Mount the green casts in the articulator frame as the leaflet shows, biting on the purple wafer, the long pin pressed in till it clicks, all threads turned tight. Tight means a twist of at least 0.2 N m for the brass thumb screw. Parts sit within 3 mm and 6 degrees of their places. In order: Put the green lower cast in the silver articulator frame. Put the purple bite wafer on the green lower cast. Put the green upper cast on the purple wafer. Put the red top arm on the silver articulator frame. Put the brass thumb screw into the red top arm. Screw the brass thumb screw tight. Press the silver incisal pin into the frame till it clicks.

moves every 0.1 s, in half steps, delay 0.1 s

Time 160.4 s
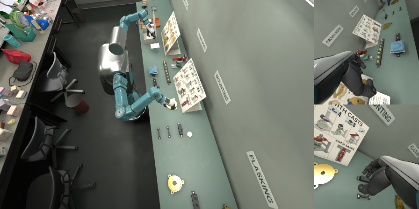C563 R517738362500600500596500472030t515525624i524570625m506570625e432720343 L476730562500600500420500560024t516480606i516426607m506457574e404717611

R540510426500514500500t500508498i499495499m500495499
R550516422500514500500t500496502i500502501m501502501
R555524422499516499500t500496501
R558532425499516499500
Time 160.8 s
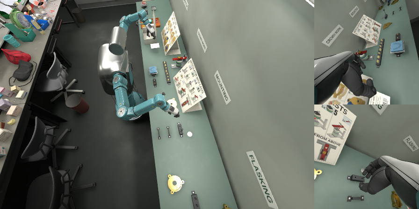C563 R526741346499600501593501462028t515526624i523569625m507569625e436718344 L476730562500600500420500560024t516480606i516426607m506457574e404717611

R561542431499516499500m500501500
R561548436499516499500
R555548445497516500500
R545546454499514499500
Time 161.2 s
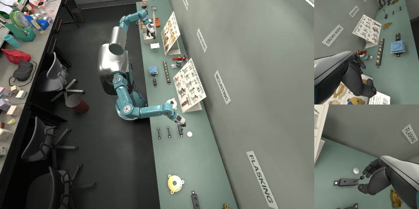C563 R538750332499600501588501452031t515524624i523570626m507570625e446717348 L476730562500600500420500560024t516480606i516426607m506457574e404717611

R533536468497510497500
R523526481497506497500e518498510
R511512492e510494504
hold
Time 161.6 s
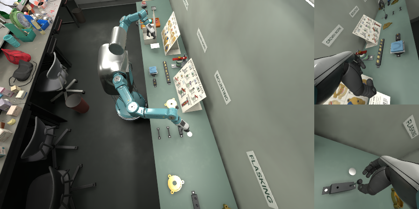C563 R544756327500600500585500447031t515524624i523570626m507570625e451716351 L476730562501600500420500560024t516480606i516426607m506457574e404717611

R500500500
hold
hold
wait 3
R500512500
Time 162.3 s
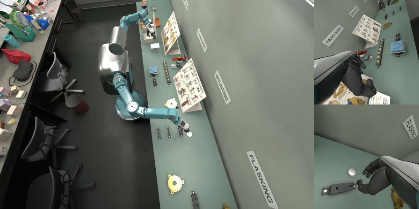C563 R544756327500600500585500447031t515524624i523570626m507570625e451716351 L476730562500600500420500560024t516480606i516426607m506457574e404717611

R500524500
R499528499
R497526500t500503500i500496500m500497500
R499516501t500505500i500494500m500495500
